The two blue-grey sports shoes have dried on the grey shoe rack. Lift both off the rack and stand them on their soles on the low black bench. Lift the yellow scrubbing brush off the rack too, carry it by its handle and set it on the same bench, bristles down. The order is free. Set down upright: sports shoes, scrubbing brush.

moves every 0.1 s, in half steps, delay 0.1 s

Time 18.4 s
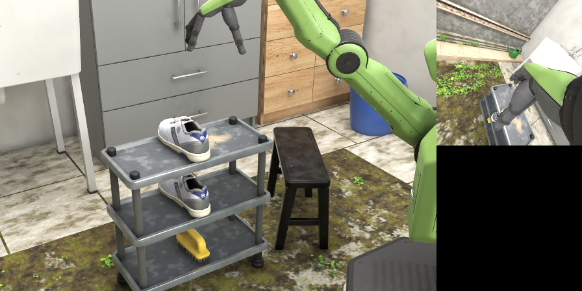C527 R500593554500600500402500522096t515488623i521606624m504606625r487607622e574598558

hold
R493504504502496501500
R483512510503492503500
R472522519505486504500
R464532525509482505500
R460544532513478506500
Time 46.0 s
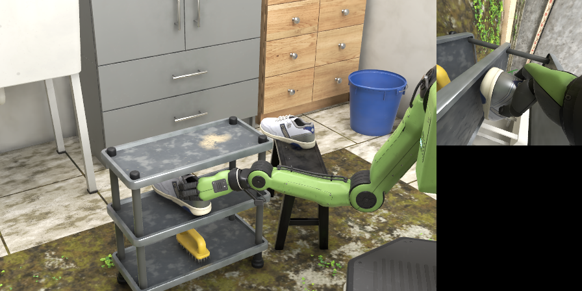C527 R484718605444541572421501439058t516514625i520589628m504583625r488587622e600697572

R524478482499498498500
R534470475497498497500
R551464469493498494500
R567462463491500489500
R579462458487500488500
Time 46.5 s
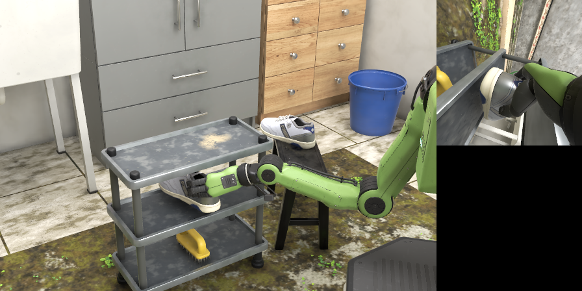C527 R492711600445545570422501438058t516514625i520589628m505583625r488587622e607700567

R587462458484502485500
R590464463482502484500t499533491i501494500
R587464467482504484500
R587464471480506484500
R591464474478510483500
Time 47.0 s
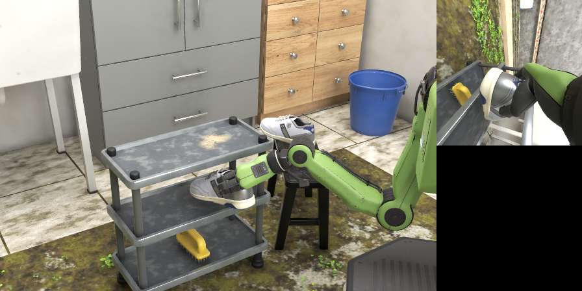C527 R516702588453562563421503438058t515513624i521590628m505583625r488587622e617703559

R593470479476512481500
R594480485477514479500
R585494493479516477500
R572508502484518477500
R564518516491518474500
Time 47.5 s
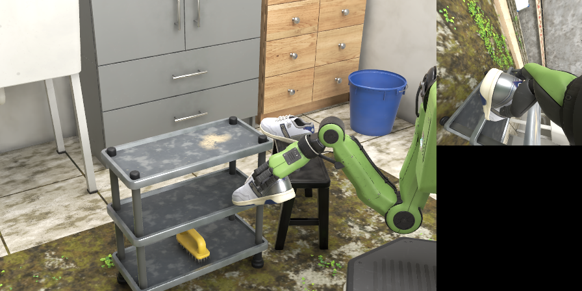C527 R541697582473581552416505447058t514513624i521590628m505583625r488587622e622705558

R563526533496520472500
R556522550502522478500t502534491i500495500
R546510565512520487500
R529496573518514495500
R512486572522510504500
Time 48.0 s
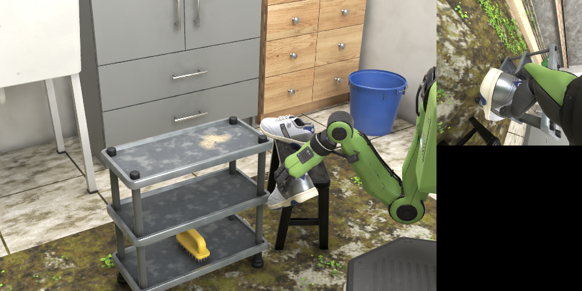C527 R558702593498585553410522463058t514513624i521590628m505583625r488587622e629705573

R502488573526504510500t503534492
R498496579530500513500
R497508582530498513500
R499522583528494510500
R500528579527490508500
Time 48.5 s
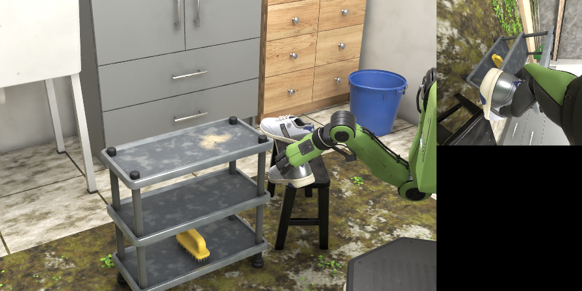C527 R558701614494570572407522471058t515513625i521590628m505583625r488587622e641700594

R499530575524486509500
R497528570523484509500
R496526565519482507500
R492522562516480509500
R491516562514480510500
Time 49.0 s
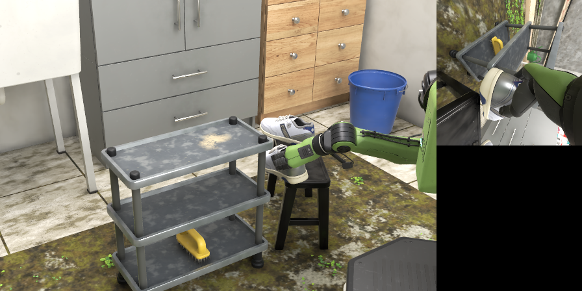C527 R557708634480553583409522464058t516513625i521590628m505583625r488587622e659687613

R489512561512478510500
R487508559509476511500
R488506557509476511500
R490504555508476509500e500452535
R493502554506476508500e499452539
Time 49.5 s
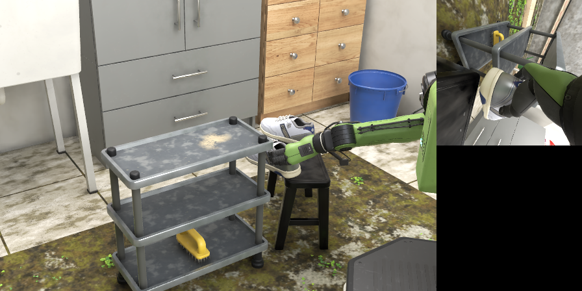C527 R553712651458542580417518447058t516513625i521590628m505583625r488587622e664670627

R498500551502476507500
R504496551502476507500
R512498551502476507500
R519500551500478506500
R526498547499480504500i500496501
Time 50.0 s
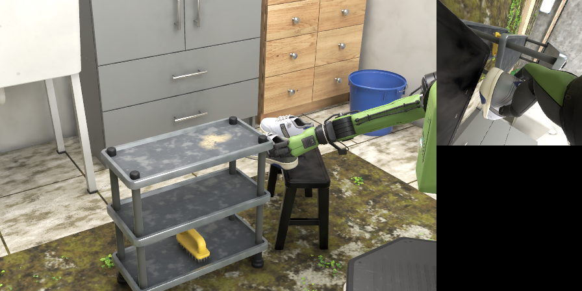C527 R553712665438537569430514430058t516513625i521590628m505583625r488587622e663657636

R533500545497480503500
R541498545495480503500
R550498544493480502500
R557498539494482500500t499531492m500483497
R562498537494484500500
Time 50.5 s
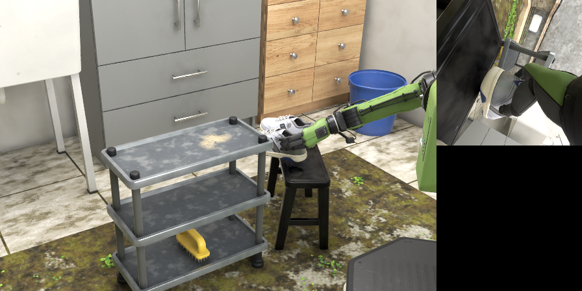C527 R563712677425538554445509417057t517515625i521590628m505585626r488587622e662649640

R564494531494486500500
R558498523493490502500
R547504516496496501500
R531514509498504501500
R512524503499510502500
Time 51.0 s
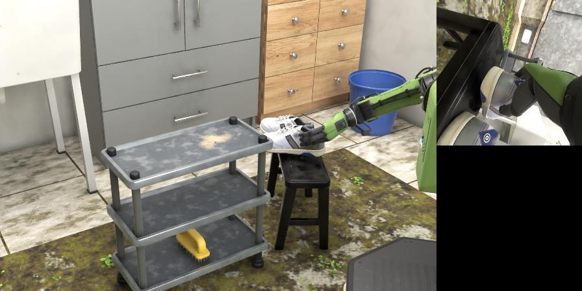C527 R579712685419542542455503411057t516515625i521590628m505585626r488587622e663647640

R500528500500512500500
R498524499500510500500
R498514499
hold
hold
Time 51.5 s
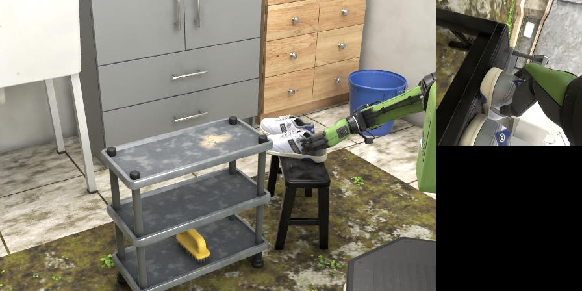C527 R580718685423541548448503415057t515515625i521590628m504585626r488587622e664652638

hold
Rt500516497i500498500m500491499
Rt500499500i500499500m500499500
Rt500498500i500502500m500501500r500502500
Rt500497500i500503500m500502500r500503500
Rt500497500i500503500m500504500r500505500
Rt500490499i500505499m500508500r500508500
Rt500483500i500509498m500509500r500508500
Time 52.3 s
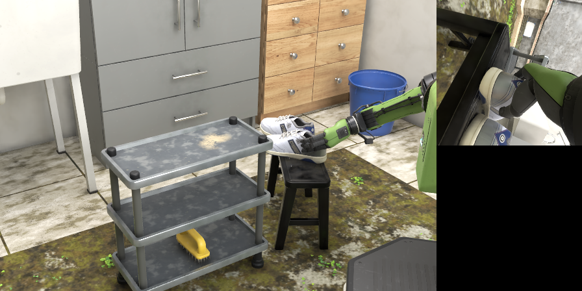C527 R580718685423541549448503415064t515512625i521594628m504588626r488590622e664652638

Rt500487500i500509498r500504500
Rt500494500i500507498
hold
hold
hold
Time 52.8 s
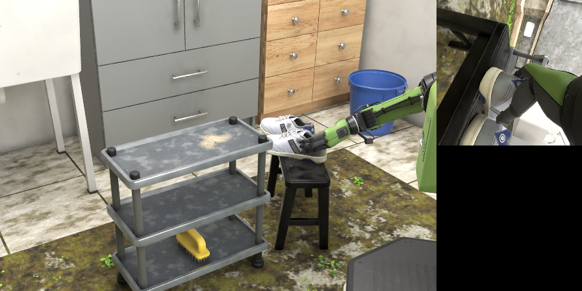C527 R580718685423541549448503415088t515497624i521604625m504597626r488597622e664652638

Ri500499501
Ri500497501
Ri500495501
Ri500494501
Ri500496500
Ri500497500
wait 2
R507496496498494499500
R517492492496490501500
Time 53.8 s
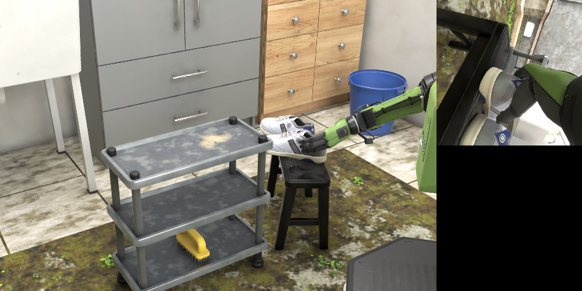C527 R580718685423541548448503414084t515497624i521596626m504597626r488597622e664652638

R526488489493484502500
R532484484493482504500
R532480482493480504500
R535484479493480504500
R541506474497484503500
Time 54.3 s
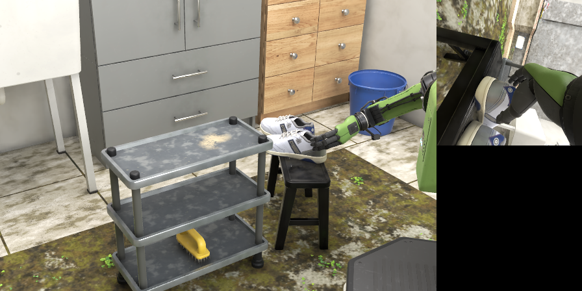C527 R587714681416542534461497408084t515497624i521596626m504597626r488597622e665649639

R545526467503488503500t500504500i500498500m500497500r500497500
R538534447506488508500t500505500i500491500m500491500r500491500
R521534427504486516500m500496500r500496500
R493528415502488523500t500504500i500498500m500495500r500496500
R470518410502492530500t500504500i500499500m500497500r500498500
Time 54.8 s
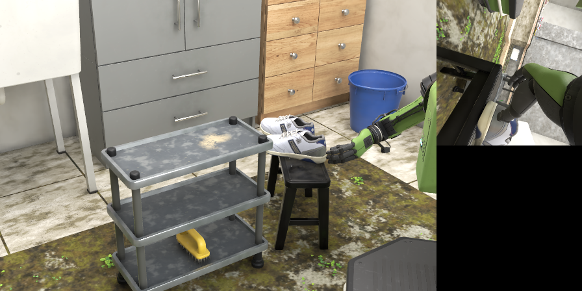C527 R597720668409535523474495404073t515502625i521589626m504591626r488590622e670653635

R451508411503496532500m500499499
R439502414501502532500t500513500i500492499m500497499
R432498418499508531500t500501500i500502500m500499500
R429496421497512530500t500510500i500496500m500496500
R424498424496518528500t499495500i500503500m500500501
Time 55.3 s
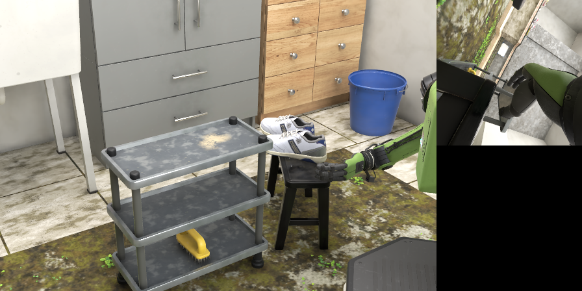C527 R581721642403503524476489404062t515510625i521587626m504587625r488589622e674667625

R421502427493522525500m500501500
R422506430490526520500
R421510434488528513500
R419514435485530508500
R418518437482528505500
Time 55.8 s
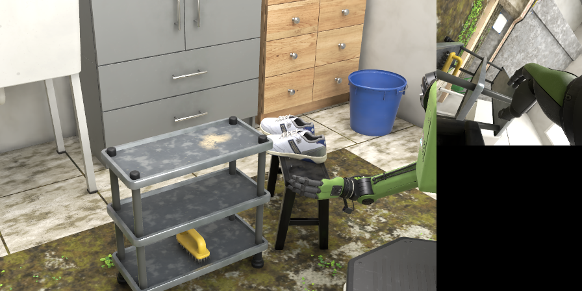C527 R559722623413488547457474414066t515507625i521587626m504588625r488589622e669688604

R416520438479528500500
R415520442479524494500
R414520444480520490500
R416522445481518486500
R414522446482514484500
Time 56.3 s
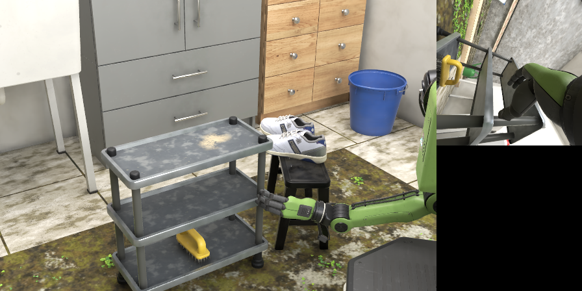C527 R536729607427501568436462433066t515507625i521588626m504588625r488589622e653703578

R412522450482510482500
R413520454485506479500
R415520457488502478500
R419520458490500476500
R422518461492496477500
